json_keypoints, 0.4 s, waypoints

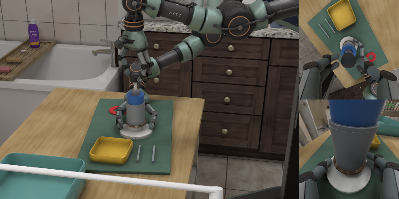R 657 48 34, 31 86 -41, 95 -29 11, 83, tips 0 -51 146, 12 49 147, -12 50 146. L 659 49 215, 0 0 -100, 49 -87 0, 47, tips 0 32 145, 12 -32 146, -12 -32 146. Base. Camera 1071 1344 757, -30 -85 -42, -94 34 0
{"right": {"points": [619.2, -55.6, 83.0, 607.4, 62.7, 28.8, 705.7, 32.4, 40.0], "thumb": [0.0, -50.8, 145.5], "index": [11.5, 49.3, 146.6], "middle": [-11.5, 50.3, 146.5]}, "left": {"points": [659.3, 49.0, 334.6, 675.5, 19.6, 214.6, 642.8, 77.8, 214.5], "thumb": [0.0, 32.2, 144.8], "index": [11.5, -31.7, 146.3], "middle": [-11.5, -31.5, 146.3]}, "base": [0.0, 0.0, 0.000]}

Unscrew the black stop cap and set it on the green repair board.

{"right": {"points": [616.9, -56.8, 73.7, 612.1, 58.7, 18.7, 696.6, 32.5, 28.3], "thumb": [0.0, -48.4, 146.1], "index": [11.5, 50.5, 146.6], "middle": [-11.5, 43.2, 146.6]}, "left": {"points": [658.2, 48.9, 333.8, 644.2, 18.0, 213.8, 671.4, 79.7, 213.7], "thumb": [0.0, 33.1, 144.8], "index": [11.5, -31.9, 146.3], "middle": [-11.5, -31.7, 146.3]}, "base": [0.1, 0.1, 0.000]}
